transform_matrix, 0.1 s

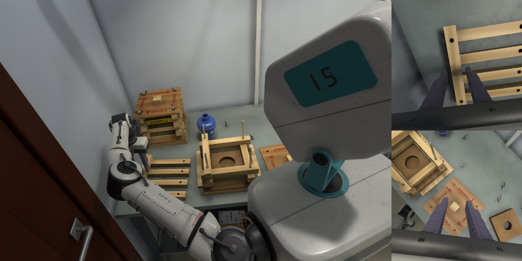R 378 -207 270, 36 13 -92, 34 -94 0, 40. L 597 391 76, -1 0 -100, -46 -89 0, 42. Base. Camera -154 321 846, 73 -19 -66, -37 -92 -14
right matrix: 0.867 0.342 0.363 0.378 0.316 -0.940 0.129 -0.207 0.385 0.003 -0.923 0.270; gripper: 0.040
left matrix: 0.888 -0.461 -0.005 0.597 -0.461 -0.888 0.002 0.391 -0.006 0.001 -1.000 0.076; gripper: 0.042
base: 0.000 0.000 0.000

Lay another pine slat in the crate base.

left matrix: 0.888 -0.460 -0.004 0.597 -0.460 -0.888 0.004 0.391 -0.005 -0.002 -1.000 0.068
